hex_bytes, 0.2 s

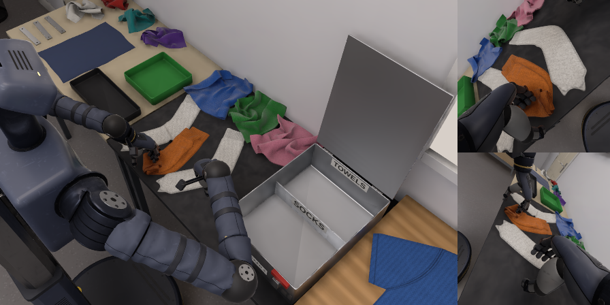R -95 1158 765, 0 100 0, -37 0 93, 53, tips 15 13 124, 21 81 125, 4 81 125, -12 81 122, -27 82 109. L -316 1226 908, -20 97 -12, -82 -23 -53, 55, tips 15 -14 124, 21 -84 125, 4 -83 125, -13 -81 122, -28 -81 109. Base. Camera 2062, -1 79 61, 100 1 0

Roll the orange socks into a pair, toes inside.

80080080080080080073F8008008008008008008008008008008008008008008007FC8208017FE7F381F7508008008007FF81E807800811807800800800800800800800800800
